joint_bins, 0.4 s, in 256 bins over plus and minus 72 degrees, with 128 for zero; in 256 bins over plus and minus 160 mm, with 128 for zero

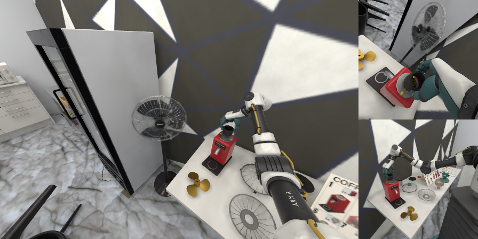R joints 51 38 68 59 -100 -48, 558 -449 271, 0 0 -100, 72 70 0, 52, tips 15 12 124, 24 80 125, 6 79 125, -10 43 56, -22 42 51. Torso joints 404. Base. Camera 83 -27 725, 80 -20 -57, -24 -97 0

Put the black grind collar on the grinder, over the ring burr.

120 129 135 127 136 138 99 128 128 128 128 128 128 128 128 128 128 128 128 128 128 128 128 128 128 128
